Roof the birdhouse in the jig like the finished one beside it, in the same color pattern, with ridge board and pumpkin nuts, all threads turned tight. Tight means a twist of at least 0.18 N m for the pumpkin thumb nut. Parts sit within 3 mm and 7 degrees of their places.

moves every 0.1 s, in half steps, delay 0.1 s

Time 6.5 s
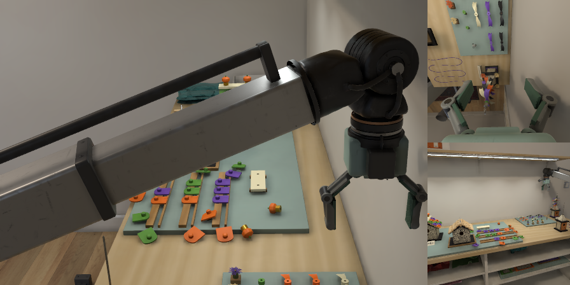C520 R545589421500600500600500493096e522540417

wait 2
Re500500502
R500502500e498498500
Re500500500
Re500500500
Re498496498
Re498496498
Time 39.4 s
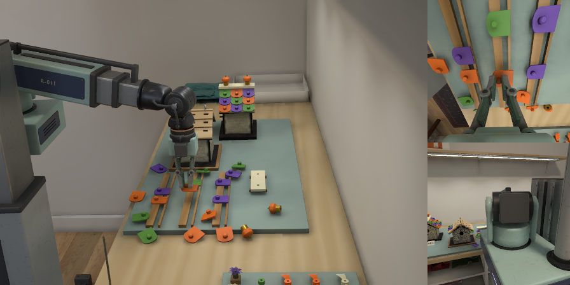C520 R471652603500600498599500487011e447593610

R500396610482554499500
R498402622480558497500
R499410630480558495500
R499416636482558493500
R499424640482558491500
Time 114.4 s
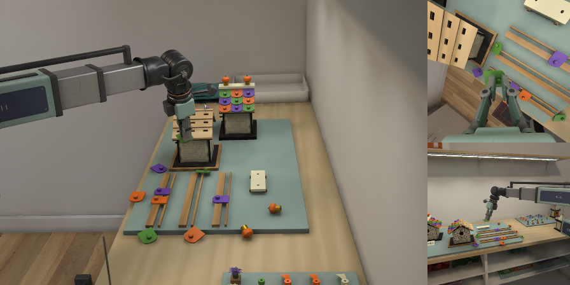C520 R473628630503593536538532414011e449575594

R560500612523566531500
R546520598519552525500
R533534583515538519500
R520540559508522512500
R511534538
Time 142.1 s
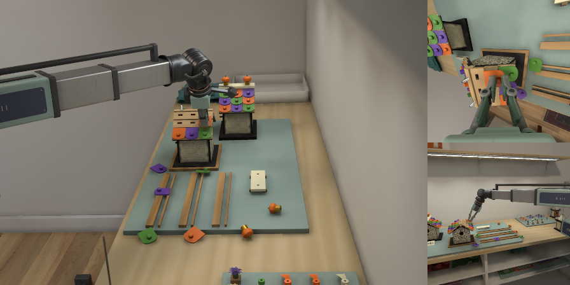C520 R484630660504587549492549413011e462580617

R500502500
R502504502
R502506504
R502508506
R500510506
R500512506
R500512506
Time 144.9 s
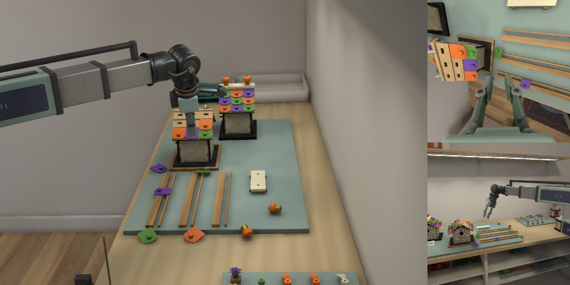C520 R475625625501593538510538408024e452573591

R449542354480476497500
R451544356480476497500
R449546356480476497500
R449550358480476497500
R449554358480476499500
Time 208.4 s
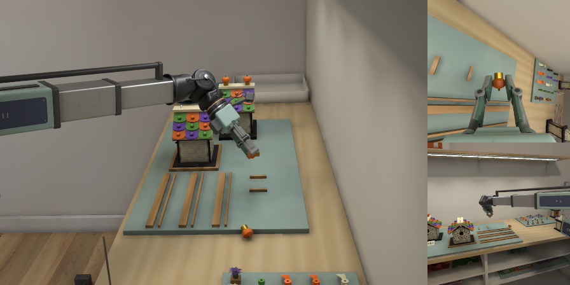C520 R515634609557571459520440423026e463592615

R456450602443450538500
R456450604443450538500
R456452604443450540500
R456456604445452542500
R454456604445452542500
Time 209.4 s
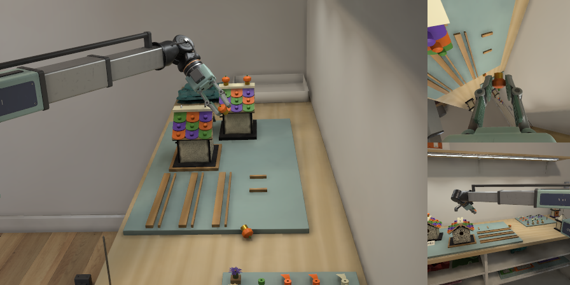C520 R497616651551564443583446514026e452579661

R454468608448456550500
R454474608450458550500
R456484604454462548500
R461504591463470537500
R467526575473478527500
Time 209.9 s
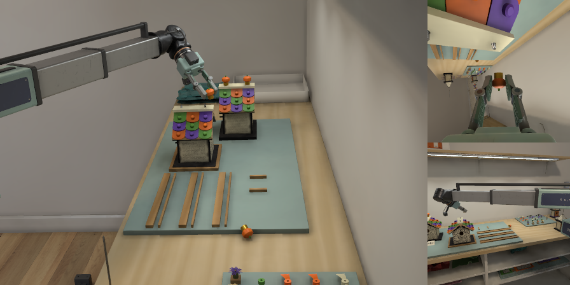C520 R487610672548560436585487551026e447576686

R478538549485486517500
R487538526
R496524510
hold
R500506500
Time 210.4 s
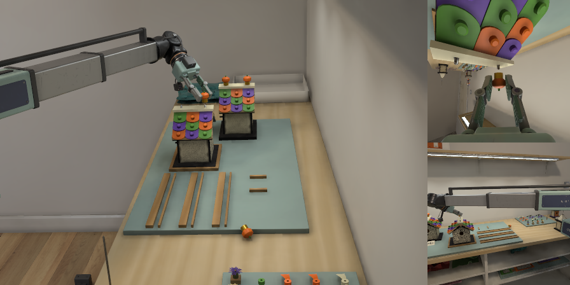C520 R484616680547558434581500558026e444582697

hold
hold
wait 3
R500502500498500500500
R500506500
R500508500
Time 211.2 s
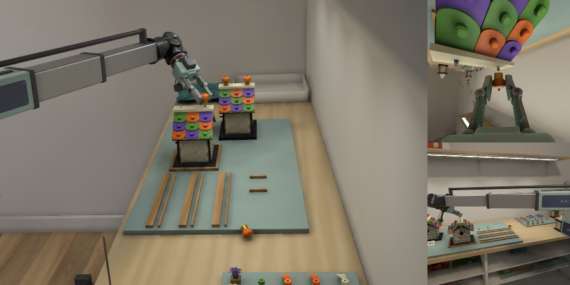C520 R484616680547558434581500558026e444583697

R500510500
R500510500
R500510500
R500508500
hold
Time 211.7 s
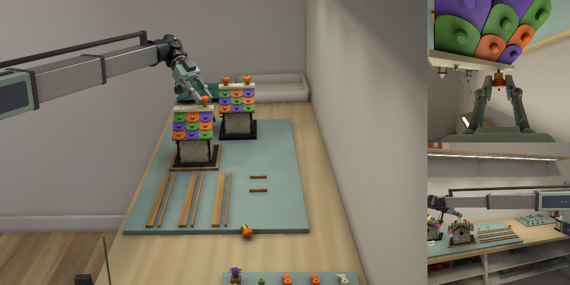C520 R484618680547558434581501558026e444585697

hold
hold
hold
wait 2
R500498500500500500512
hold
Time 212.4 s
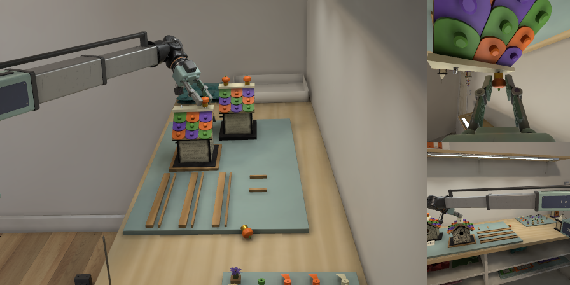C520 R484619680547558434581501558026e444585697

hold
hold
R500500500502500502500
R500500500508500506500
R500498500514500509500
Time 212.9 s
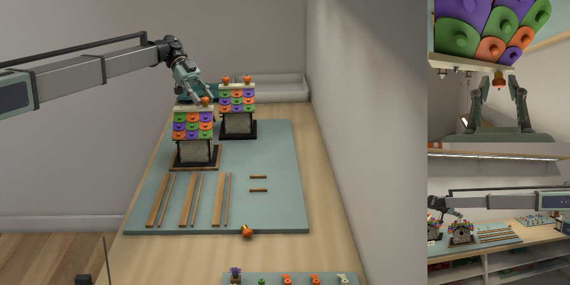C520 R484619680547559434581501558038e444585697

R502498500525500517500
R502498498533500523500
R502496496541500529500
R502496496545500532500
R502496496549500534500
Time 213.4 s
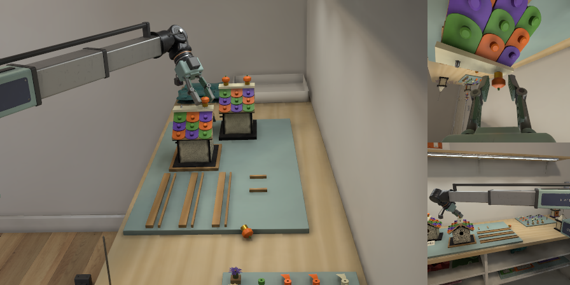C520 R484618680538576447581500558038e448577691

R502498498549500536500
R502496498551500536500
R502498496549500534500
R504496496545500532500
R504498496541500529500
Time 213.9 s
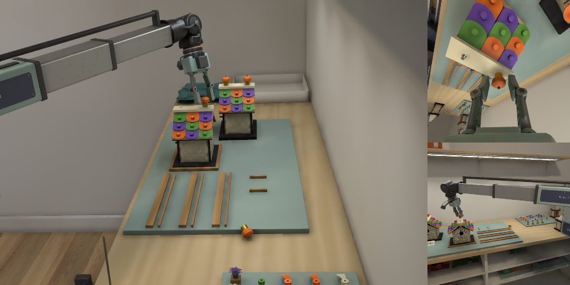C520 R485618679516596478581500559038e459566674

R502498498535500525500
R502500498527502519500
R500500498518500513500
R502500498512500510500
hold
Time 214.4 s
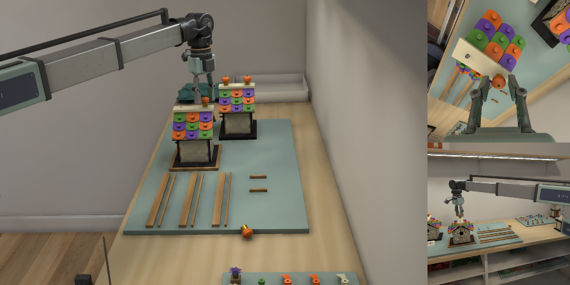C520 R485618679501600498581500558038e467563662

R500500500
hold
hold
hold
R500500500500480500500
R500500500500464500486
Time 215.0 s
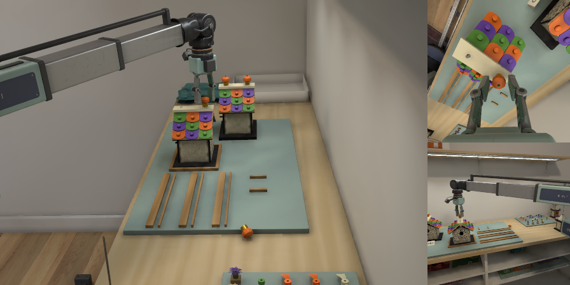C520 R485618679500600500581500558038e468563661

R500500500500464500500
R500500500500476500500
hold
R500502500500504500500
R500502500500544500497
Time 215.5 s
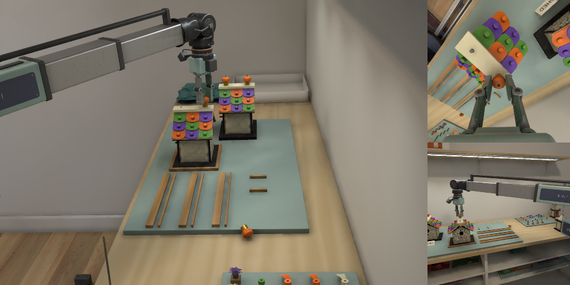C520 R485618679500600500569500572026e468563661

R500502500500588500500
R500502500500622500500
R500502500500638500500
R500502500498642500500
R500502500498644500500
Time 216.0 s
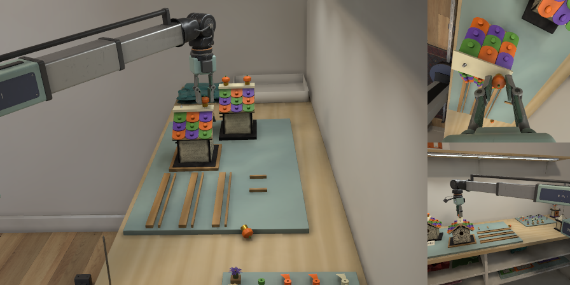C520 R485618679500600500597500524026e468563661

R500502500500644500500
R500502500500646500500
R500502500500646500500
R500502500500646500500
R500502500500646500500
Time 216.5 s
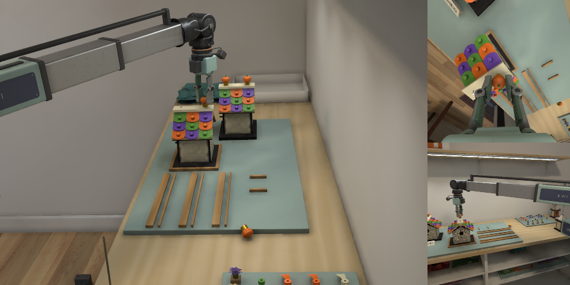C520 R485618679500600500572500431026e468563661

R500502500500646500500
R500502500500644500500
R500502500500644500500
R500502500500644500500
R500502500500646500500
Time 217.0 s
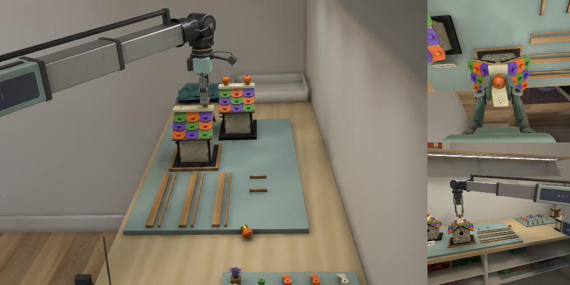C520 R485618679500600500480500402026e468563661

R500502500500646500500
R500502502500646500500
R500502502500646500500
R500502502500646500500
R500502502500644500500
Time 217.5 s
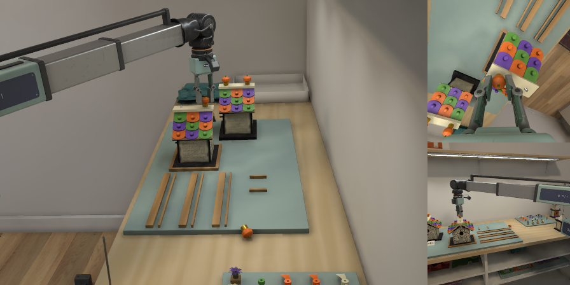C520 R485618679500600500406500466026e468563661

R500502502500638500500
R500502502500600500500
hold
R500502502500522500500
hold
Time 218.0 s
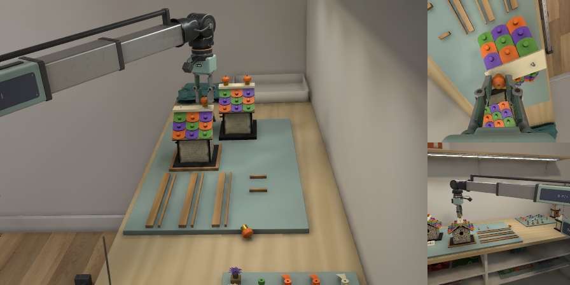C520 R485618679500600500411500545026e468563661

hold
hold
R500502502500500500509
R500502502500492500500
R500502502500454500500
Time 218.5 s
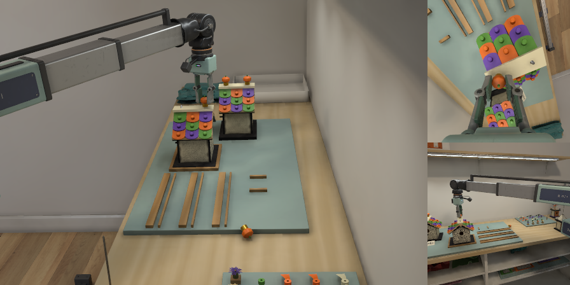C520 R485618679500600500412500548028e468563661

R500502500500408500500
R500500498500374500500
R500500498500360500500
R500500500500356500500
R500500500500354500500
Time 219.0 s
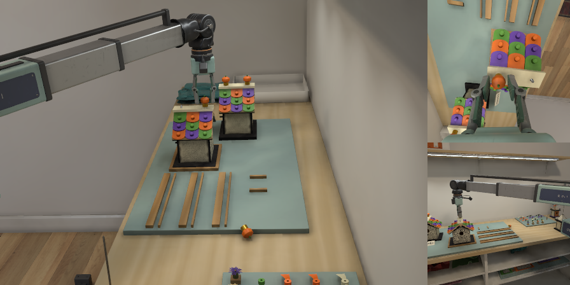C520 R485618679500600500402500482035e468563661

R500500500500352500500
R500500500500352502500
R500500500500352502500
R500500500500352500500
R500500500500352500500
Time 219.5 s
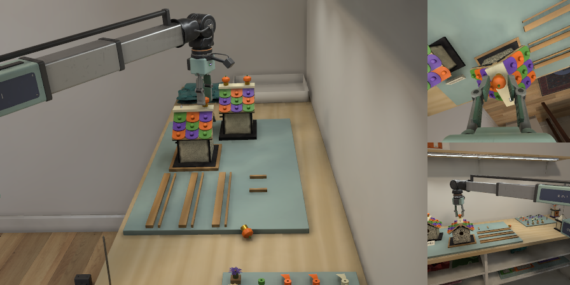C520 R485618679500600500465500406035e468563661

R500500500500352500500
R500500500500354500500
R500500500500354500500
R500500500500352500500
R500500500500352500500
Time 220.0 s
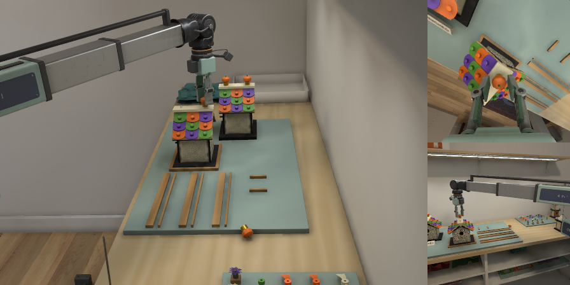C520 R485618679500600500562500421035e468563661

R500500500500352500500
R500500500500352500500
R500500500500352500500
R500500500500352500500
R500500500500354500500
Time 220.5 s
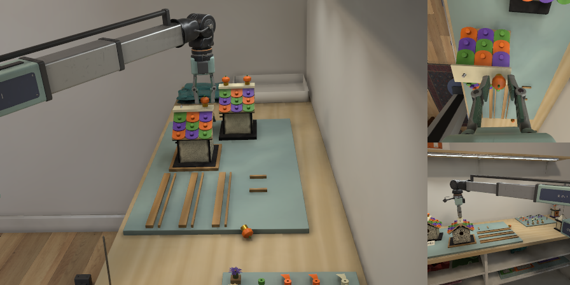C520 R485618679500600500599500513035e468563661

R500500500500354500500
R500500500500354500500
R500500500500352500500
R500500500500352500500
R500500500500352500500
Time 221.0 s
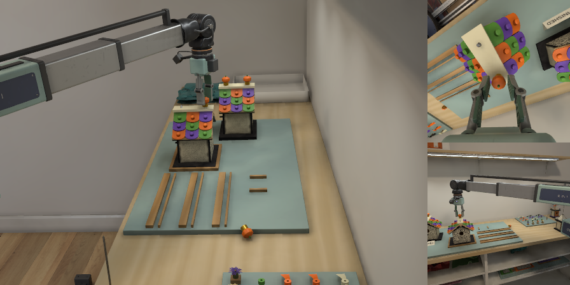C520 R485618679500600500541500591035e468563661

R500500500500352500500
R500500500500360500488
R500500500500398500500
R500500500500442500500
hold
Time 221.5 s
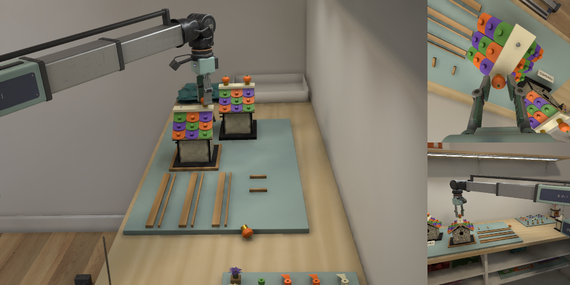C520 R485618679500600500453500588027e468563661

R500500500500500500500
R500500500500544500500
R500500500500588500500
R500500500500624500500
R500500500500640500500
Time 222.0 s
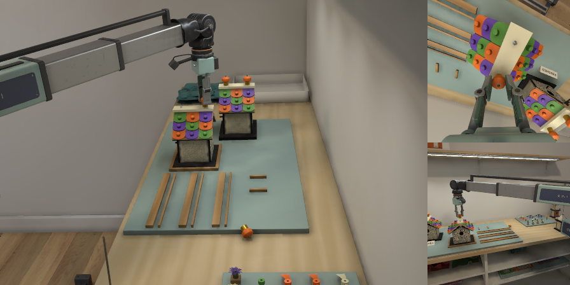C520 R485618679500600500473500596026e468563661

R500500500500646500500
R500500500500648500500
R500500500500648500500
R500500500500648500500
R500500500500648500500
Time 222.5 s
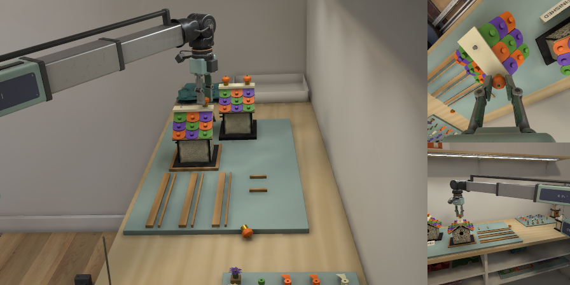C520 R485618679500600500568500574026e468563661

R500500500500648500500
R500500500500648500500
R500500500500646500500
R500500500500646500500
R500500500500648500500
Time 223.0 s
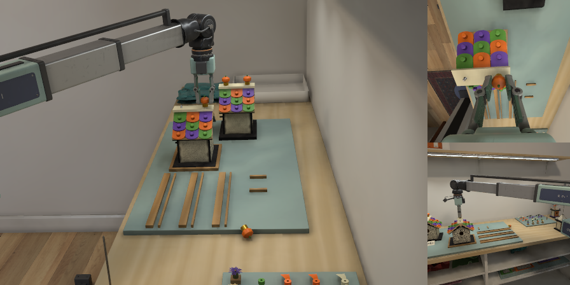C520 R485618679500600500598500480026e468563661

R500500500500648500500
R500500500500648500500
R500500500500648500500
R500502500500648500500
R500502500500648500500
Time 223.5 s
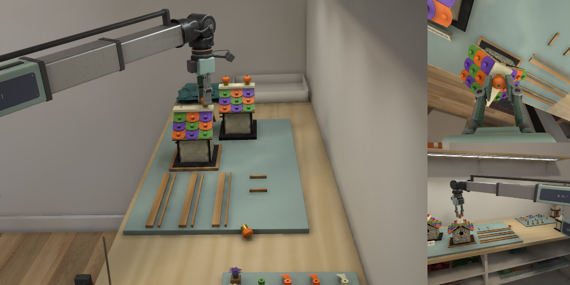C520 R485618679500600500534500406026e468563660

R500502500500648500500
R500502500500648500500
R500502500500648500500
R500502500500648500500
R500502500500648500500
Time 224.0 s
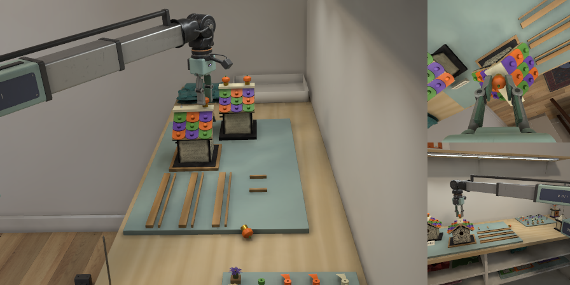C520 R485618679500600500437500423026e468563661

R500502500500648500500
R500502500500648500500
R500502500500648500500
R500502500500640500500
R500502500500602500500
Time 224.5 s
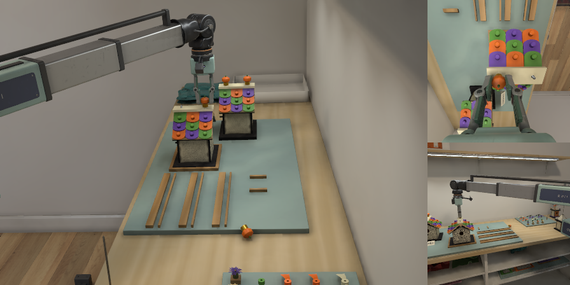C520 R485618679500600500401500514026e468563661

hold
hold
hold
hold
hold
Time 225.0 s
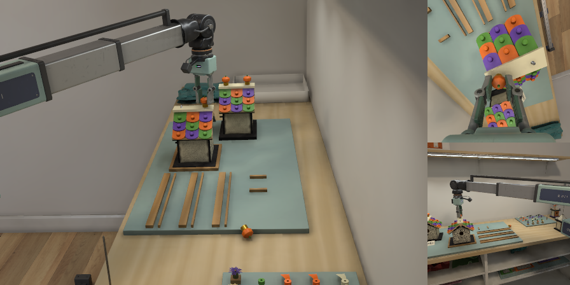C520 R485618679500600500412500547026e468563661

R500502500500500500509
R500502500500492500500
R500502500500454500500
R500500500500408500500
R500498500500374500500
R500498500500360500500
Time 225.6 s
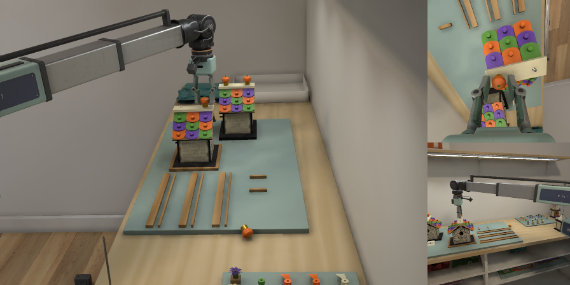C520 R485619679500600500402500520035e468564661

R500500500500356500500
R500500500500354500500
R500500500500352500500
R500500500500352500500
R500500500500352500500
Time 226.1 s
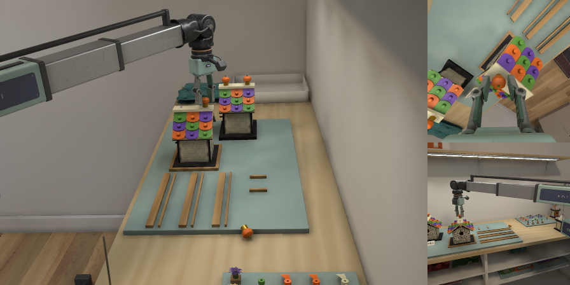C520 R485619679500600500431500428035e468563661

R500500500500352500500
R500500500500352500500
R500500500498354500500
R500500500498354500500
R500500500500354500500
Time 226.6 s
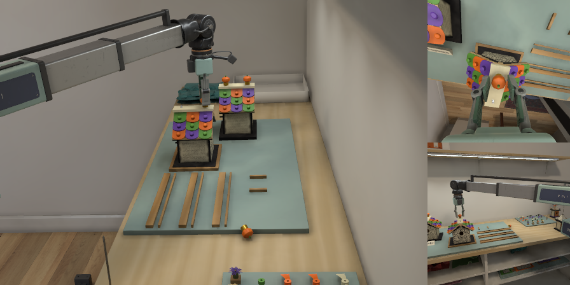C520 R485619679500600500526500403035e468563660

R500500500500352500500
R500500500500352500500
R500500500500352500500
R500500502500352500500
R500500500500352500500
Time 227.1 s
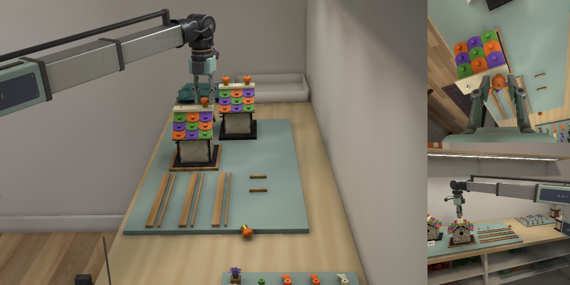C520 R485619679500600500596500472035e468563660

R500500500500354500500
R500500500500354500500
R500500500500354500500
R500500500500352500500
R500500500500352500500
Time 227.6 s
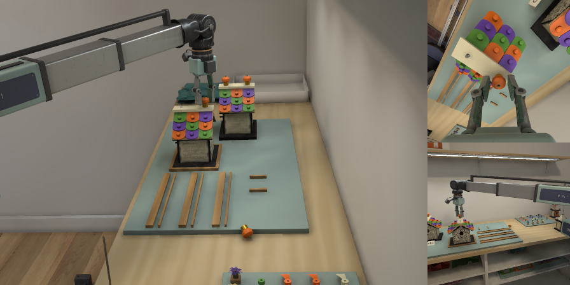C520 R485619679500600500574500567035e468563661

R500500500500352500500
R500500500500352500500
R500500500500352500500
R500500500500360500488
R500500500500398500500
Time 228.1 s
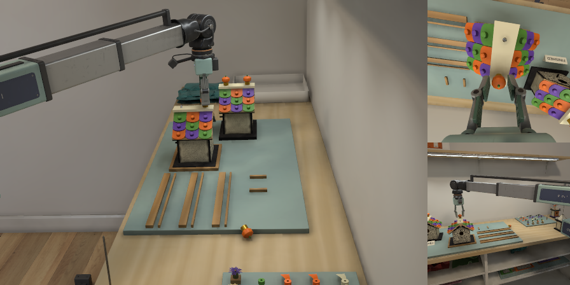C520 R485619679500600500480500598035e468563661

R500500500500442500500
hold
R500500500500500500500
R500502500500544500500
R500502500500590500500
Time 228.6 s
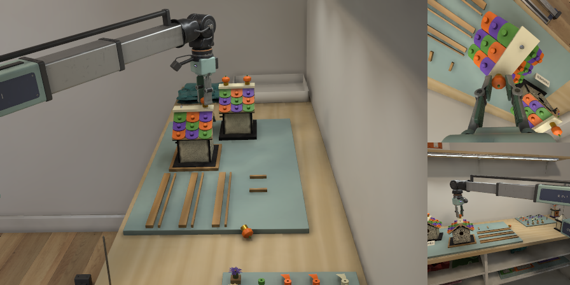C520 R485619679500600500449500586026e468563661

R500502500500624500500
R500502500500640500500
R500502500500644500500
R500502500500648500500
R500502500500648500500
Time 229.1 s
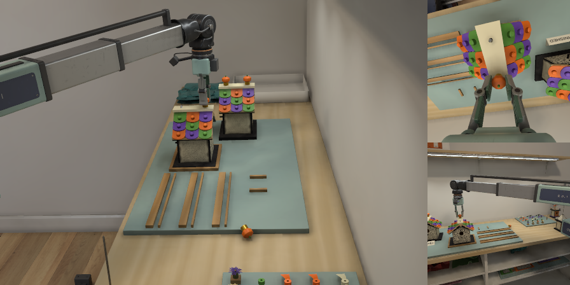C520 R485619679500600500532500595026e468563661

R500502500500648500500
R500502500500648500500
R500502500500648500500
R500502500500648500500
R500502500500648500500
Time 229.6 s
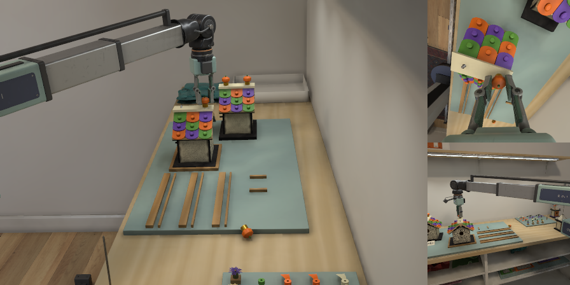C520 R485619679500600500598500521026e468563661

R500502500500648500500
R500502500500648500500
R500502500500648500500
R500502500500646500500
R500502500500646500500
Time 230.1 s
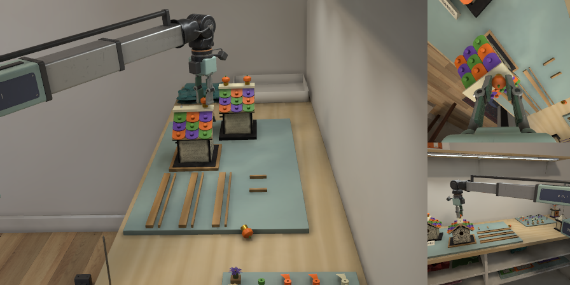C520 R485619679500600500568500427026e468564660

R500502500500648500500
R500502500500648500500
R500502500500648500500
R500502500500648500500
R500502500500648500500
